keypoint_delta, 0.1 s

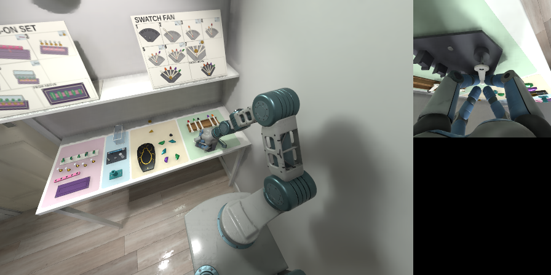R -41 693 537, -56 78 27, -81 -44 -39, 15, tips 0 -18 156, 19 0 156, 0 16 155, -16 0 155. Base. Camera 726, 0 77 64, 100 0 0

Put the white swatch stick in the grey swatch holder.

R500500500503501502496497498t500499500i501500500m500500500r500500500 B500500500
